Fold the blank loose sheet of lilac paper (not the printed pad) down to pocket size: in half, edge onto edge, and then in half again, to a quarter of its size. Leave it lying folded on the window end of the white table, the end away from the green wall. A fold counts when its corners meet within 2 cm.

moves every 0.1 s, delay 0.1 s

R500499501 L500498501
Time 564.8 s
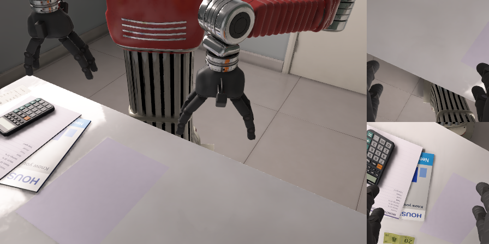C539 R428603428500600500600500491126t518426647i518574647m482574647r482426647e356555464 L520613386500600500400500509126t518574647i518426647m482426647r482574647e583565437

R503501498500501500500t500504500i500496500m500496500r500504500
R508506495500503500500t500507500i500493500m500493500r500507500
R517513488500506500500t500510500i500491500m500491500r500509500
R526521481500509500500t500510500i500490500m500490500r500510500
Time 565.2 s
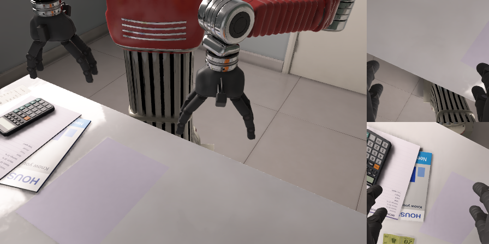C539 R430605426500600501599500488120t518432647i518568647m482568647r482432647e357555463 L520612386500600500400500509126t518574647i518426647m482426647r482574647e583565437

R532526476500512500500t500508500i500490500m500490500r500510500
R535529474499513500500t500506500i500490500m500490500r500511500
R536529474499513500500t500505500i500489500m500489500r500511500
R536530474499513500500t500506500i500489500m500489500r500511500e537512476
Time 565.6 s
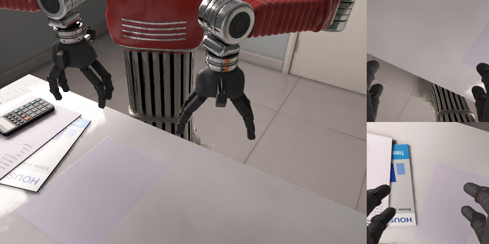C539 R444617416500600501596500472096t518443647i518555647m482555647r482445647e368560453 L520612386500600500400500509126t518574647i518426647m482426647r482574647e583565437

R536530473499513500500t500507500i500489500m500489500r500511500e537511479
R536530473499513500500t500508500i500489500m500489500r500511500
R533531476499512499500t500508500i500496500m500496500r500504500
R527532480499510499500t500508500i500496500m500496500r500504500
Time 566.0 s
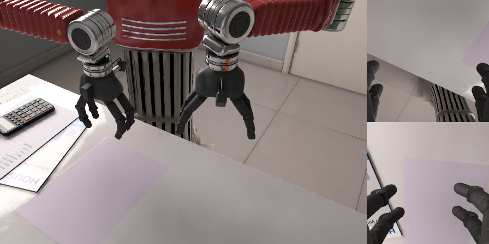C539 R459630404499600501589501454074t518452647i518542647m482542647r482458647e385565443 L520612386500600500400500509126t518574647i518426647m482426647r482574647e583565437

R518533486499507500500t500508500 L500499501
R510533493i500485498m500485498r500515498
R504528498t500500499i500499500m500499500r500501500
R500519500t500501500i500502500m500502500
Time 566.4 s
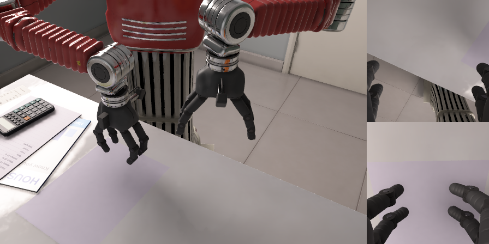C539 R466644399499600501585501447057t518460647i518534646m482534646r482466646e395574440 L520613386500600500400500509126t518574647i518426647m482426647r482574647e583565437

R500511501
R500503501
hold
hold
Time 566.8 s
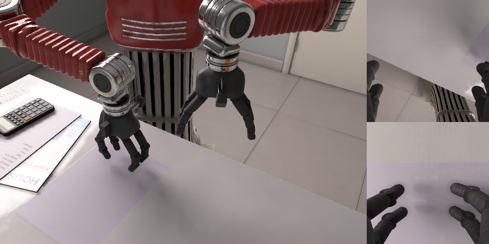C539 R466649399500600500585500447061t518461647i518539647m482539647r482461647e396577440 L520613386500600500400500509126t518574647i518426647m482426647r482574647e583565437

hold
hold
R500498501
R500497502
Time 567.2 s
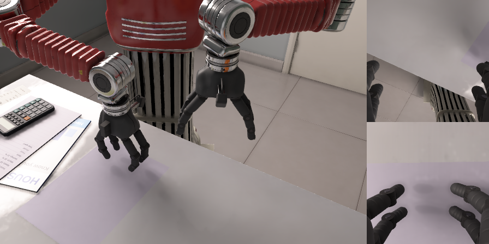C539 R466649399500600500585500447061t518461647i518539647m482539647r482461647e396577440 L520613386500600500400500509126t518574647i518426647m482426647r482574647e583565437

hold
R500497501
hold
hold
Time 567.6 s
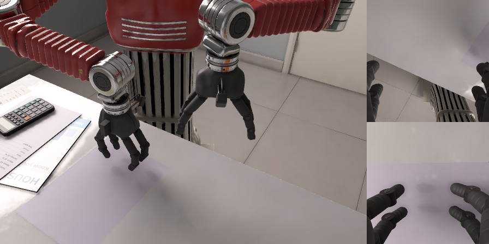C539 R466648399500600500585500447061t518461647i518539647m482539647r482461647e396577440 L520613386500600500400500509126t518574647i518426647m482426647r482574647e583565437

R500499501
R500501501
R500502501
R500503501
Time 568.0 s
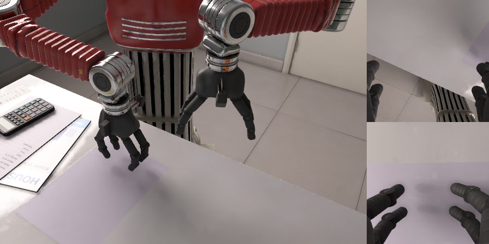C539 R466649399500600500585500447061t518461647i518539647m482539647r482461647e396577440 L520613386500600500400500509126t518574647i518426647m482426647r482574647e583565437

R500504501
R500505501e501500500
R500505500
R501504500
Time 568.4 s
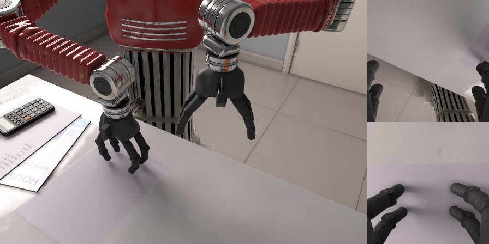C539 R466651399500600500585501447061t518461647i518539647m482539647r482461647e396578440 L520613386500600500400500509126t518574647i518426647m482426647r482574647e583565437

R500505501
R500499501
hold
hold
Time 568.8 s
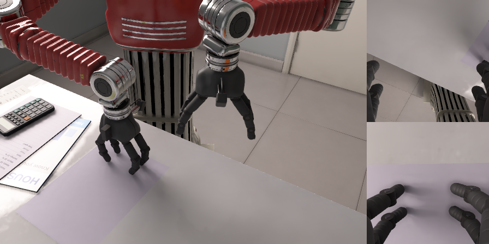C539 R466651399500600500585500447061t518461647i518539647m482539647r482461647e396578440 L520613386500600500400500509126t518574647i518426647m482426647r482574647e583565437

hold
hold
Ri500501500
hold
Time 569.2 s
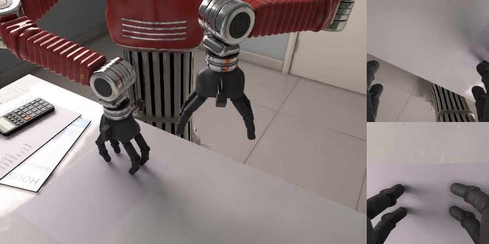C539 R466651399500600500585500447061t518461647i518539647m482539647r482461647e396578440 L520613386500600500400500509126t518574647i518426647m482426647r482574647e583565437

R500500501
R500501501r500500499
hold
Rm500501500
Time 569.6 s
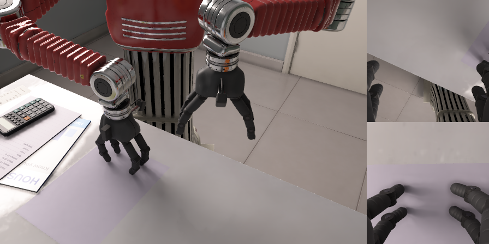C539 R466652399500600500585500447061t518461647i518539646m482539647r482461646e396578440 L520613386500600500400500509126t518574647i518426647m482426647r482574647e583565437

R500501501500501500500
hold
hold
R502501503t500502499i500499500m500499500r500502500
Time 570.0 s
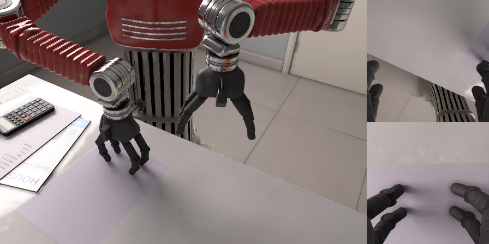C539 R466652399500600500585500447061t518461647i518539646m482539646r482461646e396578440 L520613386500600500400500509126t518574647i518426647m482426647r482574647e583565437

R504501504t500505499i500495500m500495500r500505500
R505501505t500505500r500505501
R505500506t500505500i500495500m500495500
R505501506t500504500i500495500m500495500r500505500
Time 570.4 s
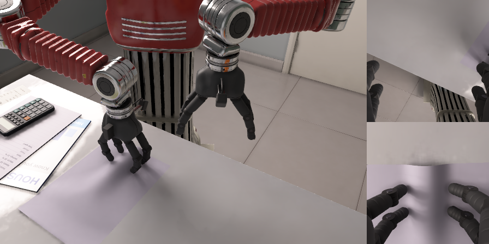C539 R467652400500600500584500446053t518466646i518535646m482535646r482464646e396578440 L520613386500600500400500509126t518574647i518426647m482426647r482574647e583565437

R506501505t500505500i500495500m500495500r500505500
R506501505t500504500i500496500m500495500r500505500
R506501505t500504500i500496500m500495500r500505500
R505501506t500504500i500496500m500495500r500505500
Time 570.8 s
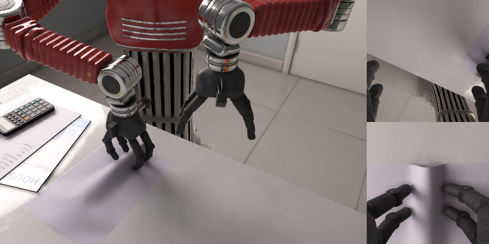C539 R469652402500600500584500446042t518471646i518530646m482531646r482468646e398578440 L520613386500600500400500509126t518574647i518426647m482426647r482574647e583565437

R506501506t500504500i500496500m500495500
R506501506t500504500i500496500m500495500r500504500
R506501505t500504500i500496500m500496500r500504500
R505501505t500504500i500496500m500496500r500504500
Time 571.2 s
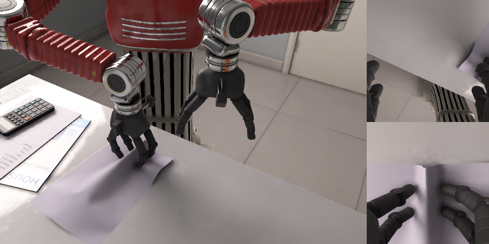C539 R471652404500600500584500446032t518476646i518525646m482525646r482472646e399578439 L520613386500600500400500509126t518574647i518426647m482426647r482574647e583565437

R505500505t500504500m500496500r500504500
R506499505t500504501i500497501m500496501r500504501
R505498505t500504501i500497501m500496501r500504501
R503493503t500505500i500496500m500495500r500504500
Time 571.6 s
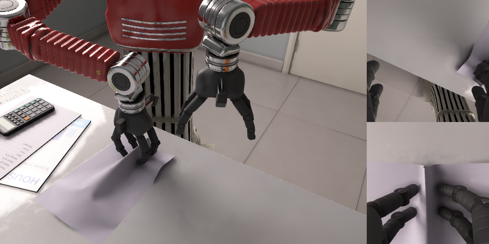C539 R473651405500600500584500446023t518481647i518521646m482521647r482476647e400579439 L520613386500600500400500509126t518574647i518426647m482426647r482574647e583565437

R501488502t500506500i500495500m500494500r500506500
R501485501t500506500i500495500m500494500r500506500
R500486501t500505500i500495500m500494500r500506500
R500490500i500495500m500494500r500506500
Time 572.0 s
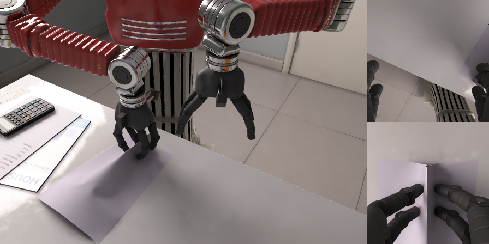C539 R474647406500600500585500447011t518488647i518516647m482516647r482482647e400577439 L520613386500600500400500509126t518574647i518426647m482426647r482574647e583565437

Ri500495500m500495500r500506500
Ri500496500r500506500
Rt500507497i500492497m500490496r500510496
Rt500500499i500499500m500498499r500504499
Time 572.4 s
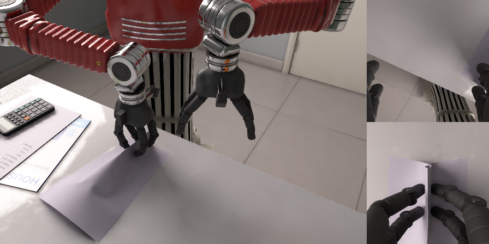C539 R474646406500600500585500447003t518491647i518510647m482511647r482488647e400576439 L520613386500600500400500509126t518574647i518426647m482426647r482574647e583565437

Rt500498501r500502500
hold
Rm500501500
hold
